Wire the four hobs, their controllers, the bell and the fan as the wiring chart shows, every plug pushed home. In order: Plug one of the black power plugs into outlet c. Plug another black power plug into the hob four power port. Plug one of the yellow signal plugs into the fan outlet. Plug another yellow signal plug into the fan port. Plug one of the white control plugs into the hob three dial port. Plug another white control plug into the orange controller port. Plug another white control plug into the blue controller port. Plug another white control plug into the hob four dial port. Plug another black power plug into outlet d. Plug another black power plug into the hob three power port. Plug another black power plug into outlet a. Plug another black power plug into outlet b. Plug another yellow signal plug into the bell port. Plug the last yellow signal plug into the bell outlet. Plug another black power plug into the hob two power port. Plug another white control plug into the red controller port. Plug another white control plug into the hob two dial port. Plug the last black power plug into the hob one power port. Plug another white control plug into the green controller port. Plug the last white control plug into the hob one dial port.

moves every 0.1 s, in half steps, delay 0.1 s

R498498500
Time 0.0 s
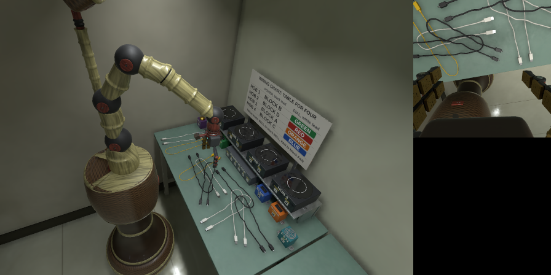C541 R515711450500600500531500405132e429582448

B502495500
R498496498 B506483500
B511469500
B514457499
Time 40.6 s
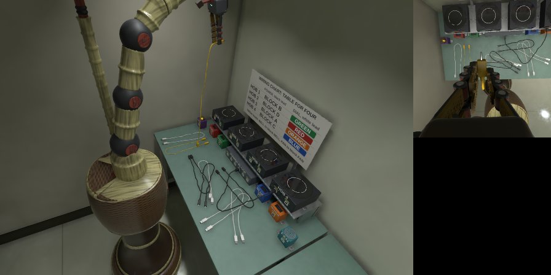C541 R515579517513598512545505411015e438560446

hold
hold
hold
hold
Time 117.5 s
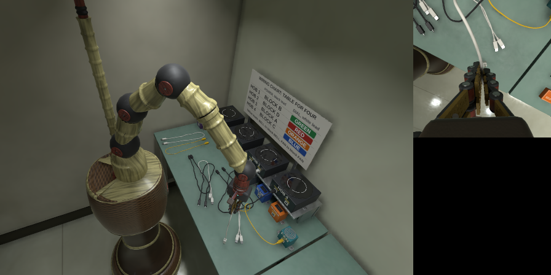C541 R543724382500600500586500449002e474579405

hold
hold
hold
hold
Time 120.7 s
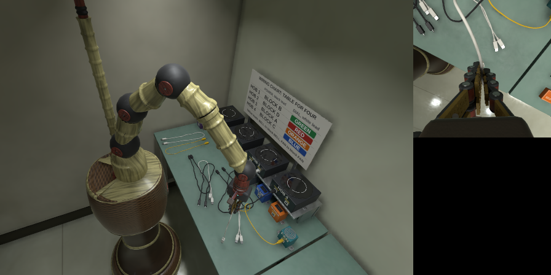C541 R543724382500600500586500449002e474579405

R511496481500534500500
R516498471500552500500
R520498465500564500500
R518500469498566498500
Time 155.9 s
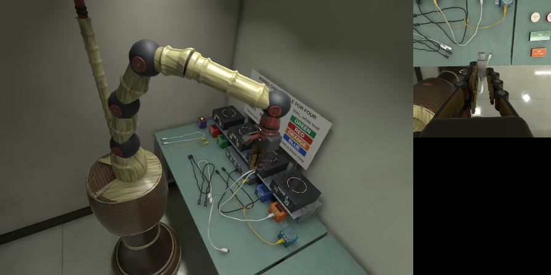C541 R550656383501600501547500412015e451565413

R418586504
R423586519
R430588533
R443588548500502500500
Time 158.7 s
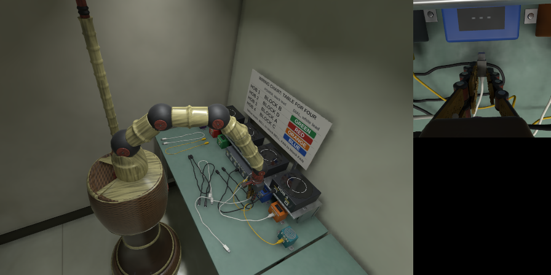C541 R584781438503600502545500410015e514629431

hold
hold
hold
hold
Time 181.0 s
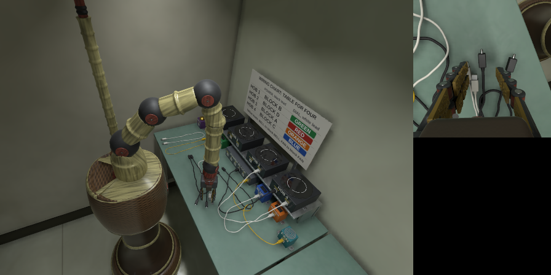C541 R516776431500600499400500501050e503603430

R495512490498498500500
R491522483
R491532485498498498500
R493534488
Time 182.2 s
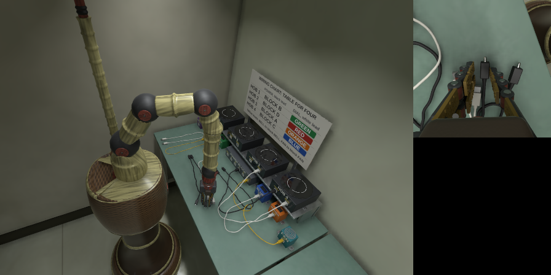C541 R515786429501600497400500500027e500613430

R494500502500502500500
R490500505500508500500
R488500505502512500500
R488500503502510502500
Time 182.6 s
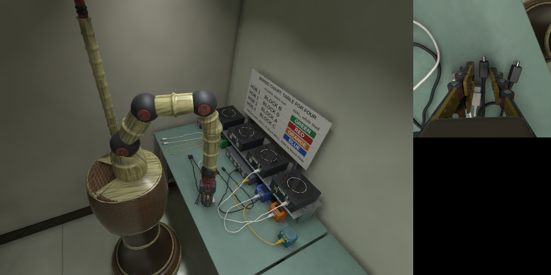C541 R514786430500600497400501504027e500613430

R490500503502508500500
R492500501
hold
hold
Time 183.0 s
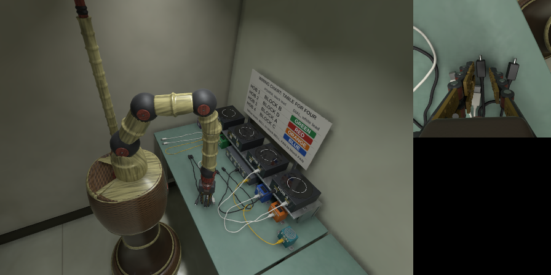C541 R513786430501600498400501508027e499613430

hold
R496498500500500502490
R496498500500500500490
R496500500500500500473
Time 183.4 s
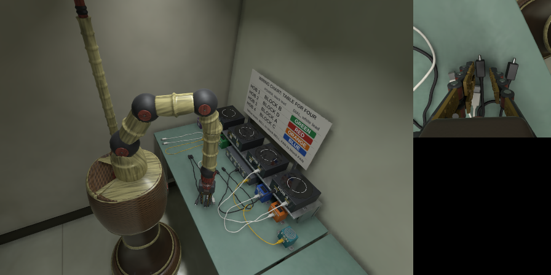C541 R513786430500600498400500508027e500613430

hold
hold
hold
hold
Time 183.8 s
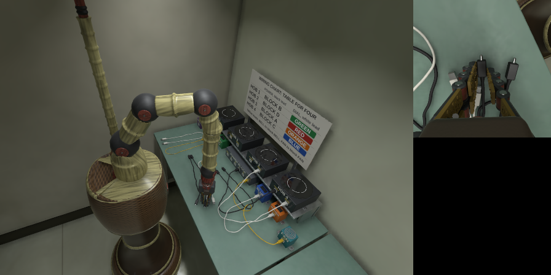C541 R513786430500600498400500508016e500613430

hold
hold
hold
R498494496
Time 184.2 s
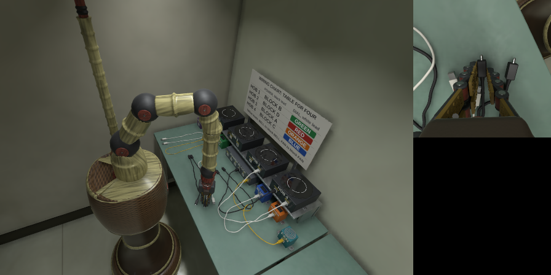C541 R513786430500600498400500508015e500613430

R497486484496500500500
R496478468490500501500
R492474446482500501500
R491470430472500502500
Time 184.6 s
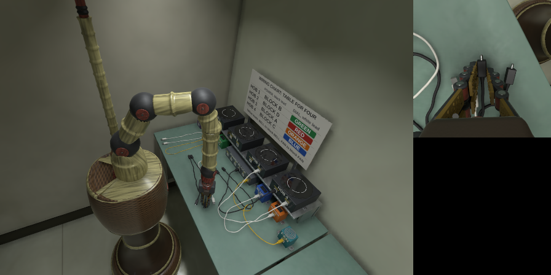C541 R513783424499600492400500508015e496610428

R491462426466500502500
R494454436464500503500
R497444456464500503500
R498440476470500502500
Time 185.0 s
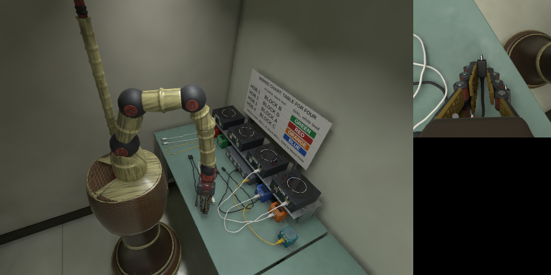C541 R511774411498595469400500508015e487607430

R497446492482498501500
R498454502494494500500
R505452516502486500500
R516444533504476502500
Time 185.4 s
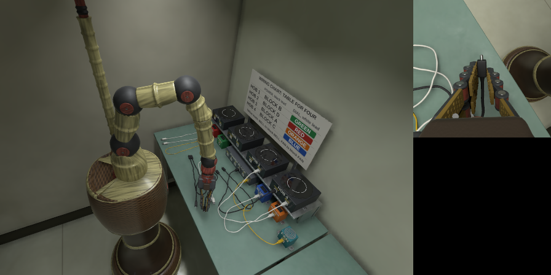C541 R512763411500593462400501503015e481599433

R528442554506462502500
R539448569508452501500
R545460577508444503500
R549474577510440503500
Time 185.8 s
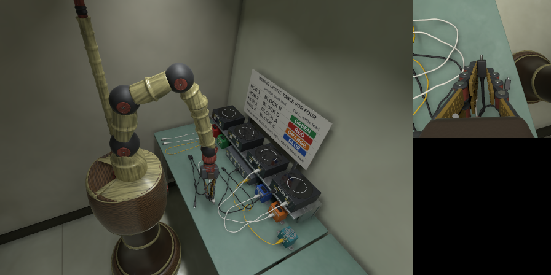C541 R519754423509594467403500475015e476592437

R549490575510438505500
R549500573510436505500
R549510571511434507500
R549518567509434507500
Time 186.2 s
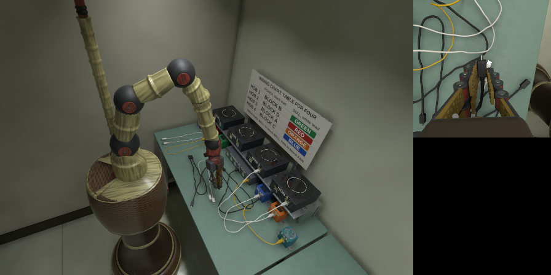C541 R531752441517597481428499430015e479589442

R549524565509434507500
R546528561507436508500
R540528553507444508500
R535528546505450508500
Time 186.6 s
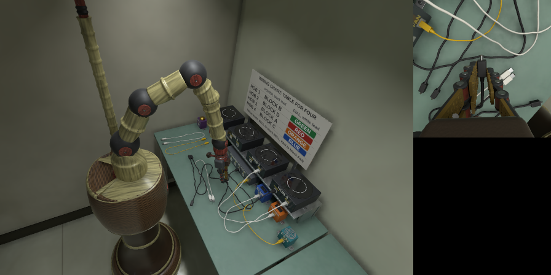C541 R539757453517598492462499407015e488592446

R533530542504454506500
R531534540502454506500
R533534540502454506500
R539542545501450508500
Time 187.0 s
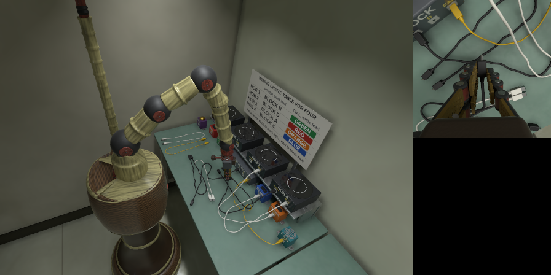C541 R547764462513599499495499400015e498598450

R546552551501446508500
R546556551501450508500
R543550545500458504500
R539538535500468502500
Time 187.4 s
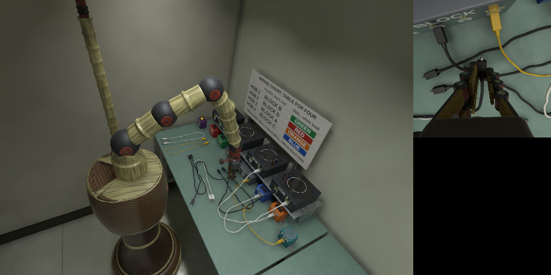C541 R557776473506600502531500405015e507611455

R534526526500478502500
R531512520500488500500
R529502514
R521496509
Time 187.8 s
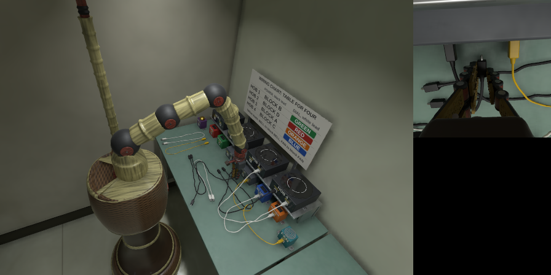C541 R565781479505600502544500410015e512621459

hold
hold
hold
hold
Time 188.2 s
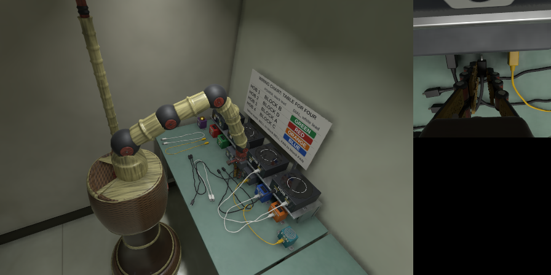C541 R566781480505600503544500410015e512622459

hold
R500496496
hold
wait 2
R504494500500496502500
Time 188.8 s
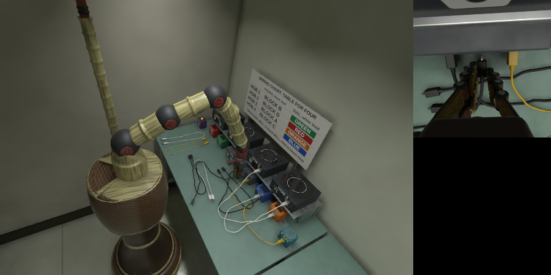C541 R567781479505600503544500410015e512622459

R510494501500492502500
R516494505
R519496509
R512496505
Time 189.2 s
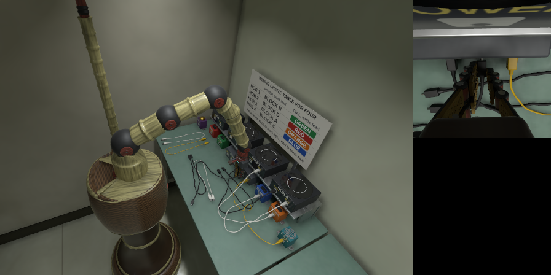C541 R569781480504600503547501412015e512623459

hold
R508496501
hold
R508496503
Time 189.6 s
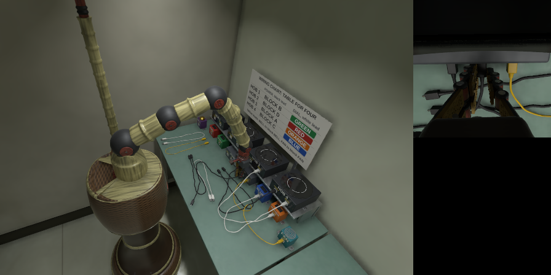C541 R569781481503600502547501412015e513624459

R514496505
R519496509
R519496509
R519496507
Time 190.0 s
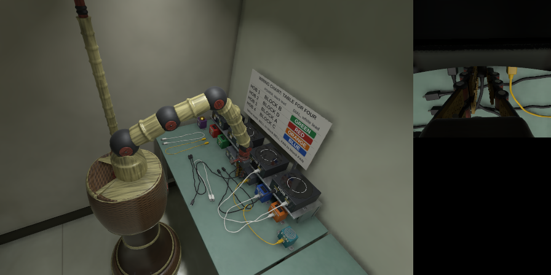C541 R570781481502600502547501412015e513625459

hold
hold
R502494500
R496494496
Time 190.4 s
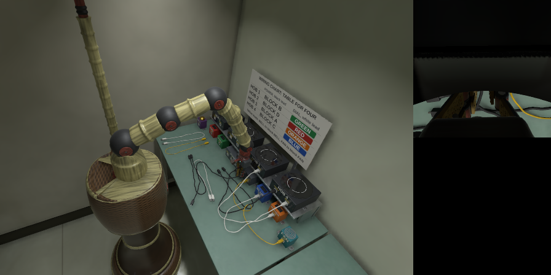C541 R571781481503600502547501412015e513625459

R494494494
hold
hold
R494494496500500500535
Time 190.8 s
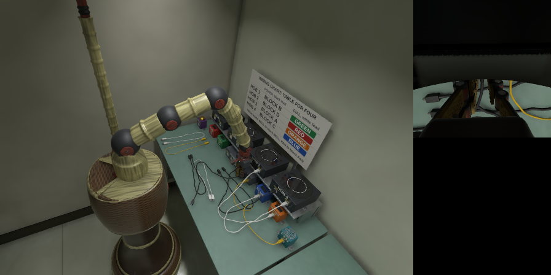C541 R571781481504600503547501412015e513624459

hold
hold
hold
hold
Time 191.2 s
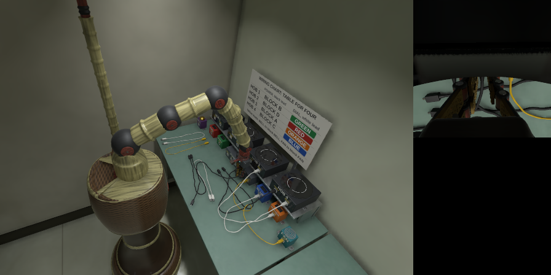C541 R570781481504600503547501412018e513623459

hold
hold
hold
hold
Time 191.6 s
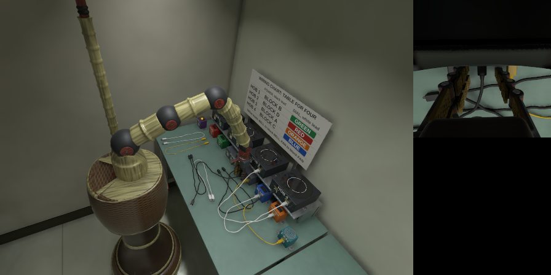C541 R570781481504600503547500412050e513624459

hold
R498488496500498500500
R498472496500496500500
R490460499500486500500
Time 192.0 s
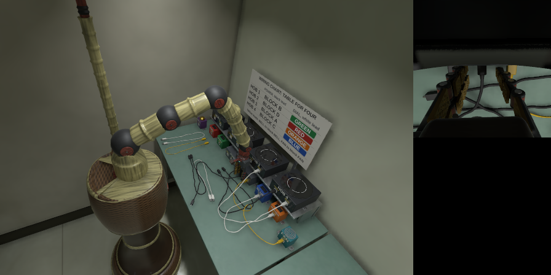C541 R570780481504600503548500412050e512623459

R476458502500472500500
R462464505500454500500
R455468509500438500500
R449472510500428500500
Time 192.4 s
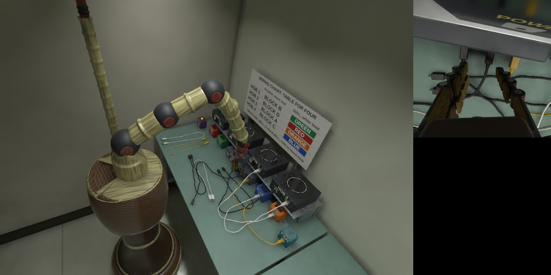C541 R563771482503600504573500432050e507614459

R449478510500424500500
R447484510500422502500
R447488512498422502500
R447492514500422500500
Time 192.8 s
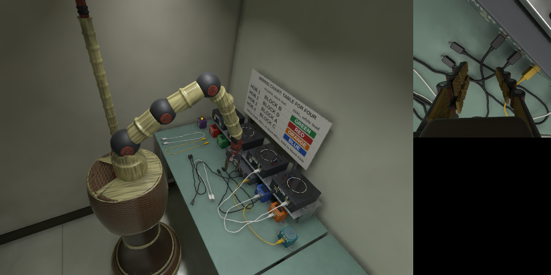C541 R552768485501600504598500482050e503608461

R445496514500424500500
R447502514500432500500
R451508511500442500500
R461516509500458502500
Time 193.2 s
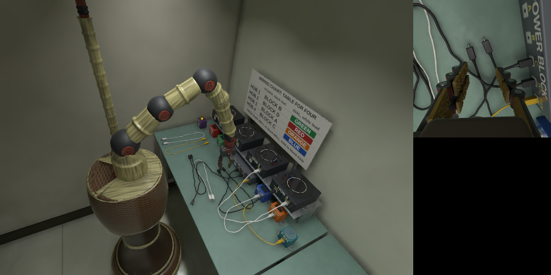C541 R541769488499600504595500532050e499606465

R476518506500474502500
R488514501500486500500
R494506498
hold
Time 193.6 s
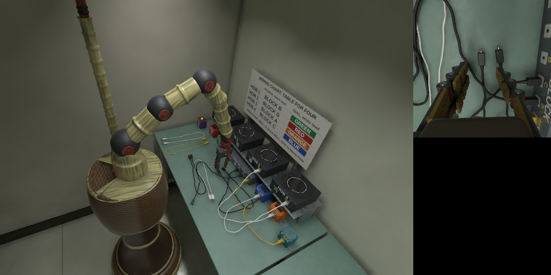C541 R538773490498600503590500545050e500608466

hold
R498496498500500500474
hold
hold
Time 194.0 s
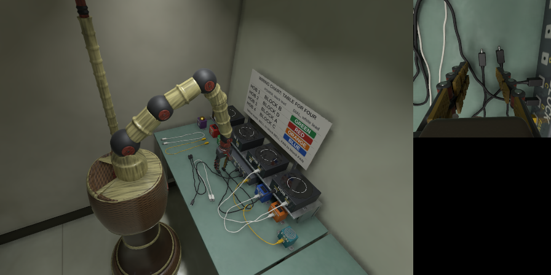C541 R538772490498600503590500545050e500608467

hold
hold
hold
hold
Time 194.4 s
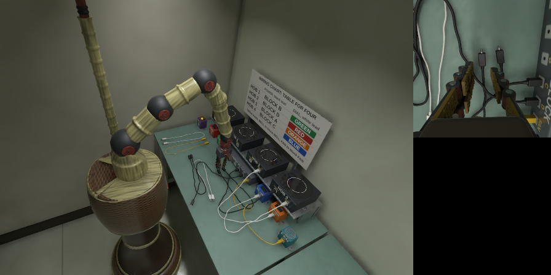C541 R538773490498600503590500544026e500608467

hold
R500500498
R498512500502500500500
R496528502502498500500
R496540502
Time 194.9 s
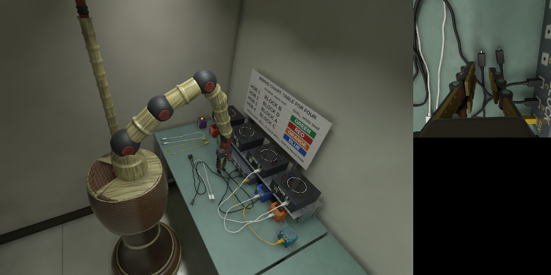C541 R538775490498600504590500545024e501611467

R498542502
R498534500502500500500
R498524498
R500510496
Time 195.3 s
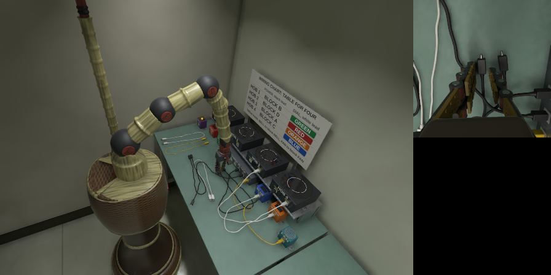C541 R538783491497600504589500545024e504617469

R498500496500500500500
hold
R498498498
R500498498500500500476
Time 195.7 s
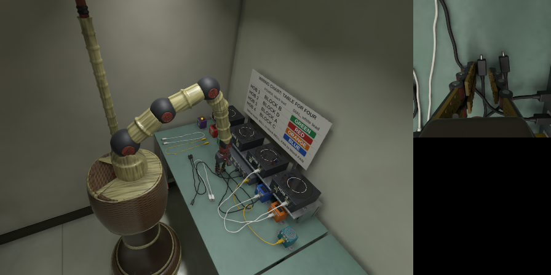C541 R538784490497600504589500545024e504618469

hold
hold
hold
hold
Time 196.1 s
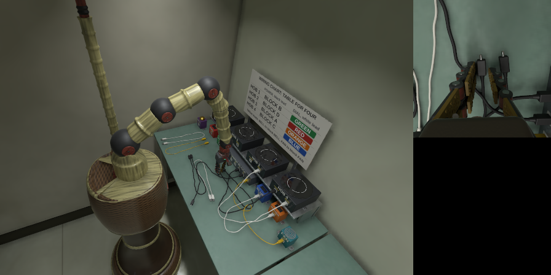C541 R538784491497600504589501545019e504618469

hold
hold
hold
R498496500
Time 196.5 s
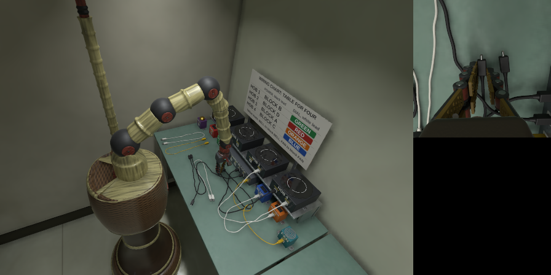C541 R538784491497600504589500545015e504618469

R493488509504500502500
R485480521508500503500
R477472542515500507500
R468470558523500512500
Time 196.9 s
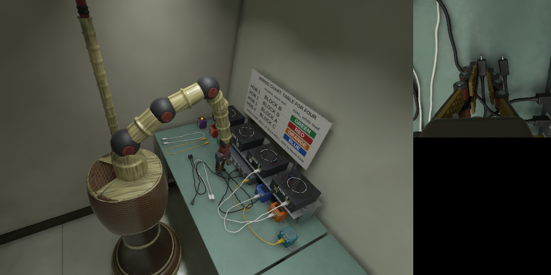C541 R536782494496600508589500545015e503615470

R466464563529500516500
R470456558533500516500
R479442542533500516500
R488436523529500514500
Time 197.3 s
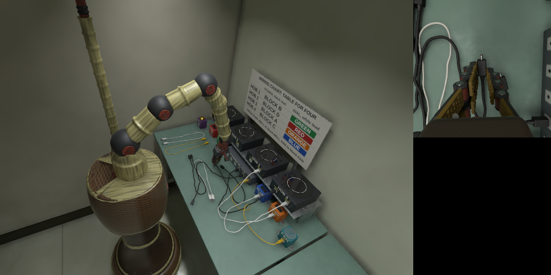C541 R529775507486595527589501545015e501612467

R496440506519502509500
R502450496506508504500
R517454481498524498500
R532454464492540497500
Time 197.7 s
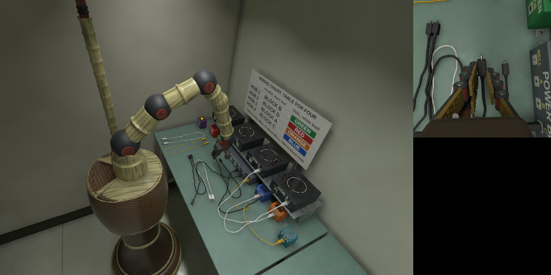C541 R529763508483591537591500541015e498604462

R545456451488554497500
R552462446484564499500
R553470450482568501500
R551474456482568501500
